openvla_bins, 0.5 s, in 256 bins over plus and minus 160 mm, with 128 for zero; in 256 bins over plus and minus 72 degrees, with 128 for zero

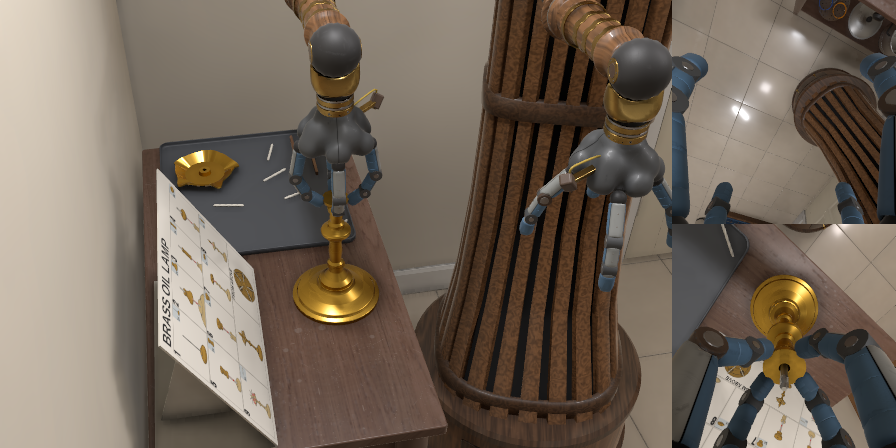R -1 -46 1477, 0 77 64, 9 63 -77, 37, tips 0 -28 176, 29 0 177, 1 29 177, -28 0 177. L 406 12 1313, 1 77 64, -99 -9 12, 195, tips 0 110 179, 110 0 179, 0 -110 179, -110 0 179. Base. Camera 1134, 0 -77 -63

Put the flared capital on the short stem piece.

126 116 121 128 129 128 58 128 115 133 148 129 137 129 147 136 108 127 137 128 128 128 128 128 128 255 128 128 128 128 128 128 128 128 128 128 128 128 128 128 128
